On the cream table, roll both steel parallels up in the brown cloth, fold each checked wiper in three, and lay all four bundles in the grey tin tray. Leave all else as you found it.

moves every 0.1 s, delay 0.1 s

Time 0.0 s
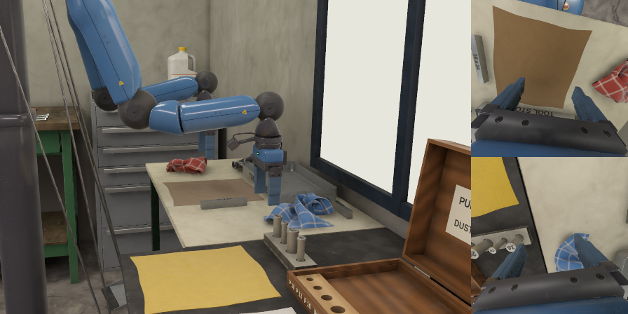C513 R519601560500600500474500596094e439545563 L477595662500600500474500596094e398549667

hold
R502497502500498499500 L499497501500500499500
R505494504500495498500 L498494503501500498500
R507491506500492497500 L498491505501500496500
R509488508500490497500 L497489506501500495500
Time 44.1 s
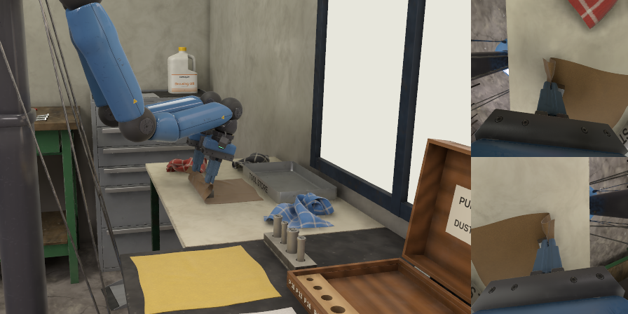C513 R480611632472596492407471477002e434558586 L468611668479598495595522523002e401562669

R506502502501501498500 L510501503500499499500
R505502502501501498500 L509502503
R505503502 L509502502499500500500
R504505501 L508504502499500502500
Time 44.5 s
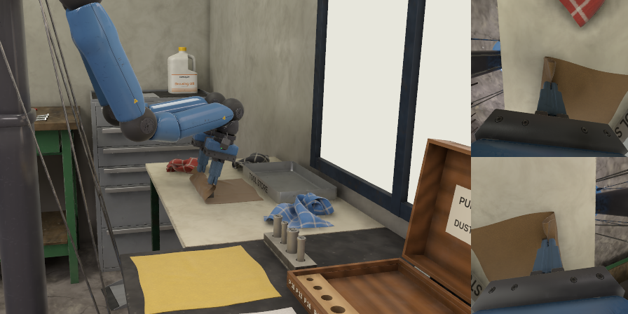C513 R482612633475596494406474478002e435557587 L472612669479598495595521524002e404561669

R504506501500500501500 L506507502499500504500
R503506501 L504507502499500504500
R503505501 L503506501499500503500
R502503501
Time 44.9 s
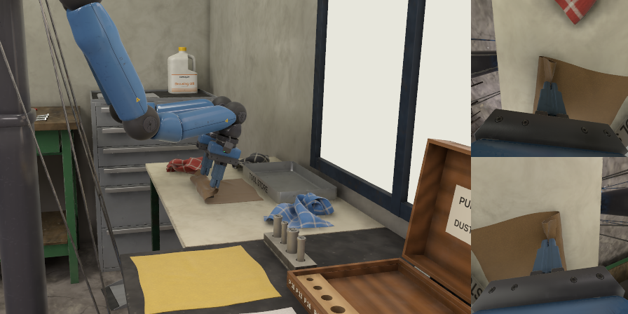C513 R484615633474596494406473478002e437556588 L475615670474596493594527523002e410559670

hold
hold
hold
hold
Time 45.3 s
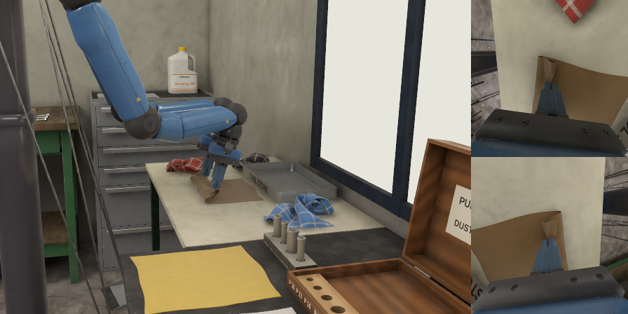C513 R485615634474596494406473478002e437556588 L475615670474596493593527523002e411559670

R501500500 L502501501500500499500
R503501500500499499500 L504501501
R504501501500499498500 L505501501501500498500
R504500501500500498526 L505500501501501498526
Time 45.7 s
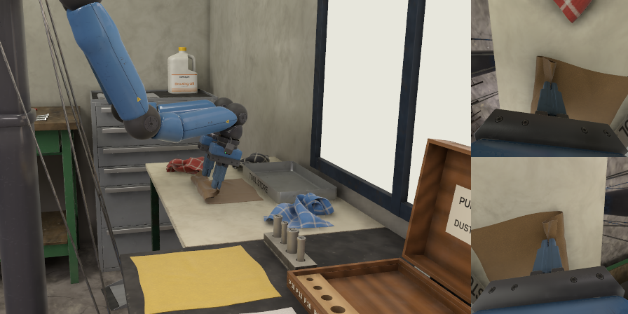C513 R485615634475597493406474477002e437556588 L476615670475596493594526523002e411559670

R504500501 L504500501
R504500501 L504500502
R503500501 L504500502
R503500501 L503499501
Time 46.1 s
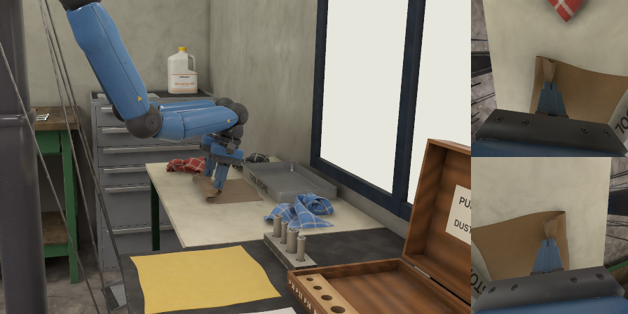C513 R487615634476597494406475477006e438556589 L478616671476597493594525522008e412558670

R503500501 L502499501
R503499501 L502499501
R503499501 L503500501
R504499501 L504500501
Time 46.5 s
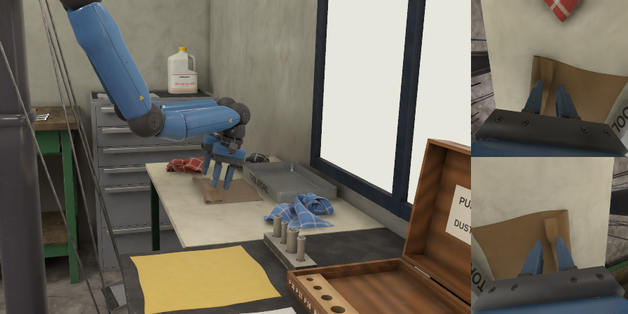C513 R488615635476597493406475477028e439555589 L479615671476597493594525522028e414558670

R505499501500500499500 L505499501500500499500
R506499502 L507498502501500498500
R507498502501500498500 L508498503501499497500
R508497503501500497500 L508498502501500497500
